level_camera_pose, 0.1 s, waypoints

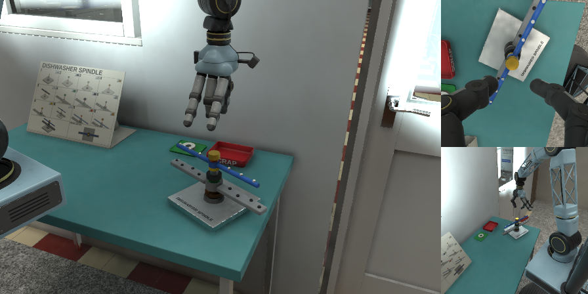R -2 365 940, 0 100 0, -36 0 -93, 43, tips 0 -35 176, 30 122 159, 0 32 178, -30 122 159. Camera 669, 0 45 89, 100 -1 0
R499591485500600500464500407043t500500500i500500500m500500500r500500500

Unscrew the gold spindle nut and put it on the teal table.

R498592487500600500464500407043i500503497r500503497
